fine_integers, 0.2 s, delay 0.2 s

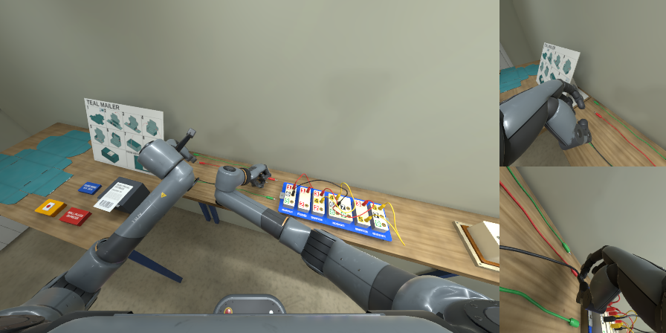R 566 -68 38, -4 -56 -83, 86 -44 25, 0, tips 17 36 107, 25 57 110, 6 44 63, -13 42 56. L 564 218 201, 45 -31 -84, -63 -78 -5, 9, tips 17 -28 107, 26 -65 109, 6 -43 75, -13 -41 67. Base. Head 0 48. Camera 129 0 621, 67 0 -74, 0 -100 0
56613,-6752,3808,22739,12818,-4454,0,1665,3633,10709,2485,5721,10954,560,4414,6296,-1348,4196,5635,56399,21795,20121,27063,-9739,8283,924,1737,-2829,10720,2557,-6463,10875,560,-4342,7522,-1314,-4053,6651,0,0,0,-15,8361

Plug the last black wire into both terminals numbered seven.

56664,-5302,4481,26160,11308,-402,0,1954,4744,10099,2387,4435,10137,560,4459,6231,-1335,4200,5622,58437,23650,17022,27383,-15217,5685,926,1742,-2807,10723,2539,-6472,10870,560,-4344,7533,-1333,-4052,6661,6,0,0,-17,8363
